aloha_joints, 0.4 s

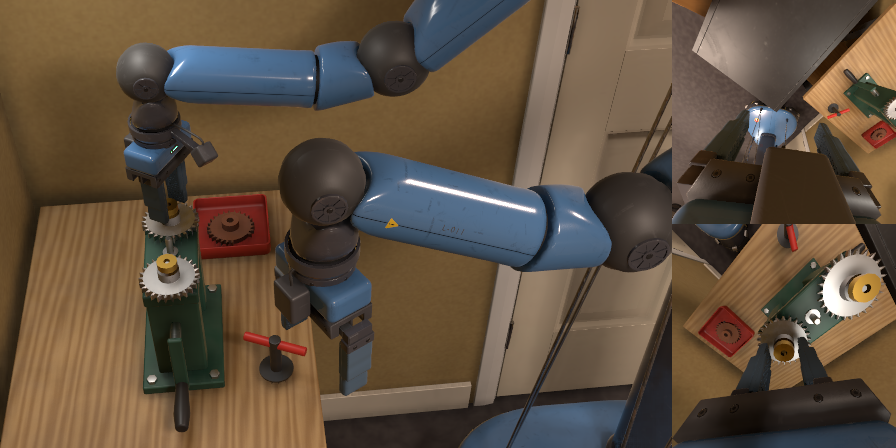R joints 28 41 57 0 -98 33, 595 -491 238, 0 0 -100, 87 49 0, 39. L joints -25 53 62 0 -115 25, 637 -46 390, 0 0 -100, 0 -100 0, 94. Torso joints 802. Base. Camera 986 454 1142, -43 -59 -69, -81 58 1
[-0.440, 0.919, 1.082, 0.000, -2.001, 0.440, 1.00, 0.492, 0.714, 0.990, 0.003, -1.709, 0.572, 0.41, 0.802, 0.000, 0.000, 0.000]

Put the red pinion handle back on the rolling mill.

[-0.439, 0.918, 1.084, 0.000, -2.002, 0.439, 1.00, 0.475, 0.680, 1.141, -0.008, -1.812, 0.458, 0.45, 0.802, 0.000, 0.000, 0.000]
